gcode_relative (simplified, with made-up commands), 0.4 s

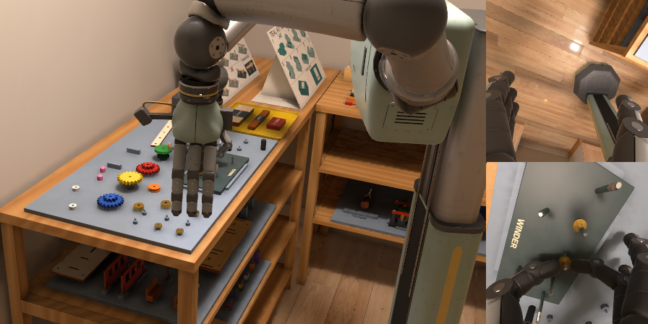R 463 -283 53, 4 1 -100, 98 20 4, 11, tips 0 -17 129, 23 78 145, 0 12 131, -23 78 145. L 447 392 327, 0 0 -100, 0 -100 0, 126, tips 0 76 145, 23 -74 147, 0 -74 147, -23 -74 147. Base. Camera 387 1302 806, -1 -90 -43, -100 -1 6

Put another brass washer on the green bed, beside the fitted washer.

T1 G91 G1 X-0.1 Y0.0 Z-9.4 A0.0 B0.0 C0.0 S0.0
